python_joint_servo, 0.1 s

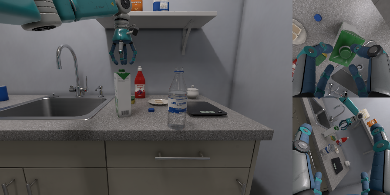R joints 37 28 -1 138 88 -67 72, 331 -70 321, 15 99 -7, 96 -13 27, 126, tips 0 -73 123, 72 0 123, 0 72 123, -72 0 123. L joints 80 80 -57 65 -87 106 -132, 490 550 238, 4 1 -100, -72 -70 -3, 49, tips 0 32 123, 30 0 123, 0 -31 123, -31 0 123. Torso joints 473. Camera 142 66 209, 69 69 -22, 71 -71 0
right.servo_j([0.649, 0.489, -0.024, 2.416, 1.538, -1.173, 1.265])
right.gripper.move(0.126)
right.move_thumb(0.000, -0.073, 0.123)
right.move_index(0.072, 0.000, 0.123)
right.move_middle(0.000, 0.072, 0.123)
right.move_ring(-0.072, 0.000, 0.123)
left.servo_j([1.396, 1.401, -0.995, 1.128, -1.527, 1.854, -2.310])
left.gripper.move(0.049)
left.move_thumb(0.000, 0.032, 0.123)
left.move_index(0.030, 0.000, 0.123)
left.move_middle(0.000, -0.031, 0.123)
left.move_ring(-0.031, 0.000, 0.123)
torso.move(0.473)

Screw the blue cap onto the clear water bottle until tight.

right.servo_j([0.649, 0.489, -0.026, 2.417, 1.536, -1.173, 1.265])
left.servo_j([1.471, 1.320, -1.009, 1.109, -1.607, 1.856, -1.969])
left.gripper.move(0.047)
left.move_thumb(0.000, 0.031, 0.123)
left.move_middle(0.000, -0.031, 0.122)
